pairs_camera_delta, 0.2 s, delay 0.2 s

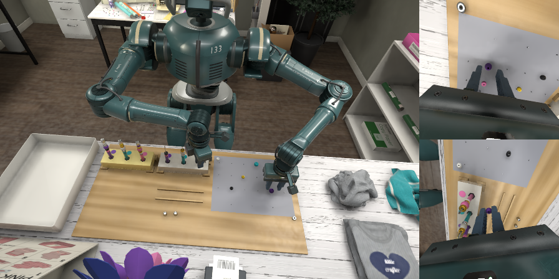R -37 83 846, -3 64 77, 38 72 -58, 12. L 241 177 889, -4 64 77, -100 -7 1, 32. Base. Camera 1647, 3 -63 -77

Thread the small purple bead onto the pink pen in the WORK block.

R: position x=+1 y=-29 z=-17 rotation rx=-1.3 ry=+22.5 rz=+27.1 grip=-3 | L: position x=+0 y=+0 z=+0 | base forward=+0 left=+0 turn_left=+0.0
